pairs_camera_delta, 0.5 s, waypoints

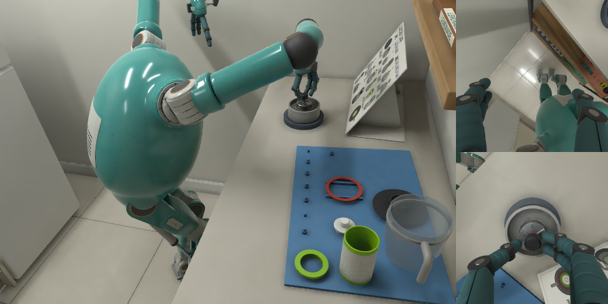R 279 -213 1329, 9 80 60, 75 -45 49, 31, tips 0 -25 146, 12 24 147, -12 24 146. L -100 -450 1424, 9 79 60, 40 52 -75, 126, tips 0 75 145, 12 -74 147, -12 -74 147. Base. Camera 767, -9 -79 -60

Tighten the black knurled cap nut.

R: position x=+2 y=+0 z=-1 rotation rx=-5.8 ry=-49.3 rz=-37.2 grip=-1 thumb thumb_x=+0 thumb_y=+0 thumb_z=+0 index index_x=+0 index_y=+0 index_z=+0 middle middle_x=+0 middle_y=-1 middle_z=+0 | L: position x=+0 y=+0 z=-1 rotation rx=+0.1 ry=+0.0 rz=+0.0 | base forward=+0 left=+0 turn_left=+0.0
